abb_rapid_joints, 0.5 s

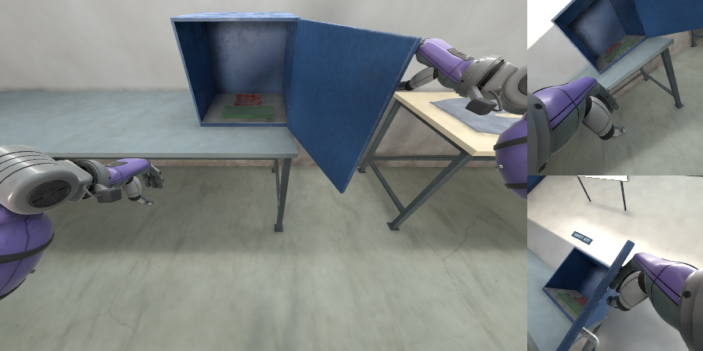R joints 66 51 -6 94 91 -44 -27, 633 -292 1172, 67 42 -62, 52 33 79, 15, tips 15 32 124, 21 62 125, 4 62 125, -12 62 122. L joints 34 52 2 135 43 -85 30, 454 278 962, 12 -1 -99, -99 6 -12, 33, tips 15 -23 124, 21 -71 125, 4 -72 125, -12 -72 121. Torso joints 422. Base. Head 0 45. Camera 171 0 1306, 71 0 -71, 0 -100 0
T_ROB_R: MoveAbsJ [66.3,51.2,-6.3,94.1,91.2,-43.6,-27.0], vmax, fine, tool0;
T_ROB_R: g_MoveTo 14.9;
T_ROB_R: Set_thumb [14.7,31.9,124.4];
T_ROB_R: Set_index [20.8,61.8,125.1];
T_ROB_R: Set_middle [4.1,61.9,124.9];
T_ROB_R: Set_ring [-12.3,62.4,121.6];
T_ROB_L: MoveAbsJ [33.6,51.7,2.4,134.7,42.8,-85.0,29.8], vmax, fine, tool0;
T_ROB_L: g_MoveTo 33.5;
T_ROB_L: Set_thumb [15.2,-22.9,124.1];
T_ROB_L: Set_index [20.8,-71.2,125.0];
T_ROB_L: Set_middle [4.4,-71.6,124.9];
T_ROB_L: Set_ring [-12.3,-71.7,121.2];
Set_torso [421.9];
Set_base [0.0,0.0,0.0];
Set_head [0.0,44.9];

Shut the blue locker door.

T_ROB_R: MoveAbsJ [64.6,51.3,-8.8,102.9,82.0,-40.2,-15.3], vmax, fine, tool0;
T_ROB_R: g_MoveTo 15.3;
T_ROB_R: Set_thumb [14.7,31.6,124.5];
T_ROB_R: Set_index [21.8,62.8,126.1];
T_ROB_R: Set_middle [4.1,62.0,124.9];
T_ROB_L: MoveAbsJ [33.6,51.7,2.5,134.7,42.9,-85.0,29.8], vmax, fine, tool0;
T_ROB_L: g_MoveTo 33.4;
T_ROB_L: Set_thumb [15.1,-23.0,124.1];
T_ROB_L: Set_middle [4.4,-71.5,124.8];
Set_base [0.2,0.1,0.0];
